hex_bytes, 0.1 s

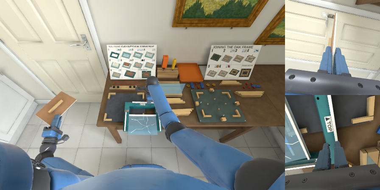R 49 780 490, -4 100 3, -1 -3 100, 14. L -502 677 311, -9 0 100, 0 100 0, 10. Base. Head 0 55. Camera 858, 0 82 57, 100 0 0

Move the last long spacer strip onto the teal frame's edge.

8126F87FA86E801805DA8800800800800800800FFF800800800800800
